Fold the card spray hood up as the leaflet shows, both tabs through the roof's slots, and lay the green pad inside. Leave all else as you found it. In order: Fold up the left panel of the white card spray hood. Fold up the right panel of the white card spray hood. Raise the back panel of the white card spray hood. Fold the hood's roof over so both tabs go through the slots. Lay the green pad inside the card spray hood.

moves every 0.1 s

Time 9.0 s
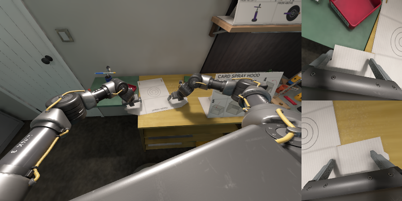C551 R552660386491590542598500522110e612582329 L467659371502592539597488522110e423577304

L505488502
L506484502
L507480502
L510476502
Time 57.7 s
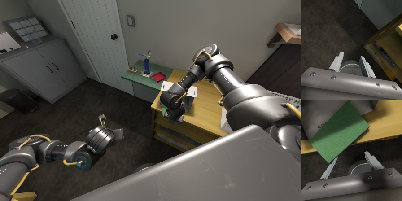C551 R540659335512595528591500459078e564556351 L452639302493590543599500516050e387603273

R506500527504490499497
R507500528505492498497e523502498
R507500528506494498497e523507497
R508500528506496498497
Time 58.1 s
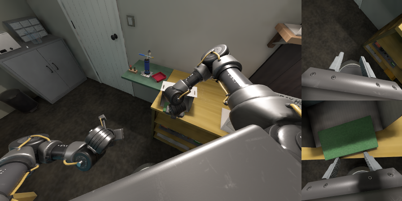C551 R542660345511593534595500470072e574557350 L452639302493590543599500516050e386603273

R508500529507498498497
R508499529507499498497
R508499528507499498497e512504497
R507499524506500499500e514508495
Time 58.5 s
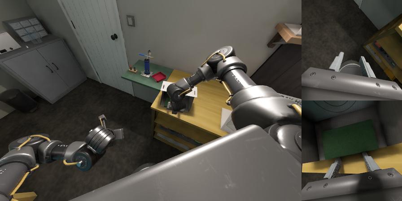C551 R546659358513589544596500473066e579558349 L452639302493590543599500516050e387603273

R506499518505500499500e511507497
R503500510e505504498
hold
R499499501501500500500
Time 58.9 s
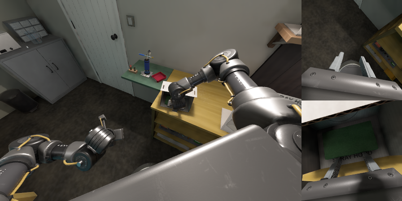C551 R547660362514587547596500473066e582560348 L452639302493590543599500516050e386603273

hold
hold
R499498495499499500500
R498496489498498501500
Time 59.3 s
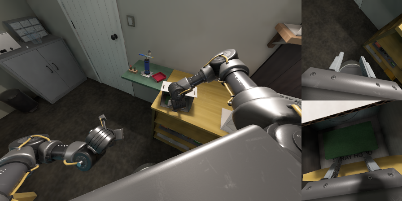C551 R547659363514587548596500473066e582560348 L452639302493590543599500516050e386603273

R496492480496496501500
R496488473495495501517
R498483466494492501500
R500480463493490501537
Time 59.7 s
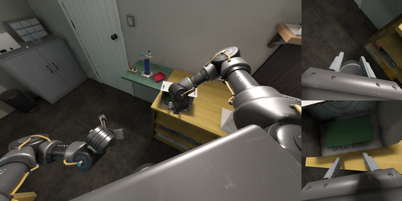C551 R546655352509590543598500480069e583557348 L452639302493590543599500516050e387603273

R503478464493489501500
R504479467493490501527
R504484475494492500500
R502490483496495500500
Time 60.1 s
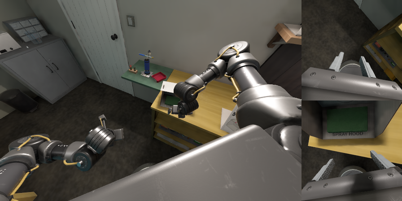C551 R547647340502593536600500493110e586551347 L452639302493590543599500516050e386603273

R500495492498497500500
hold
R500500500
hold
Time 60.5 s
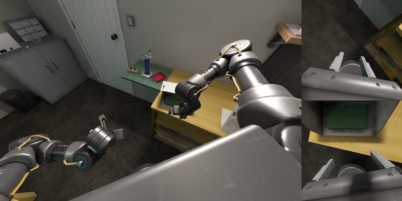C551 R547645337501594534600500496110e587550347 L452639302493590543599500516050e387603273

hold
hold
hold
hold
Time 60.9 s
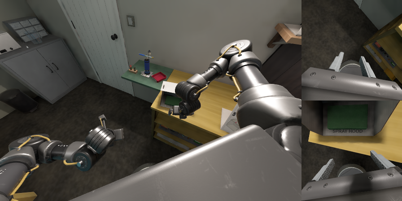C551 R547645337501594534600500496110e587550347 L452639302493590543599500516050e387603273

hold
hold
hold
hold
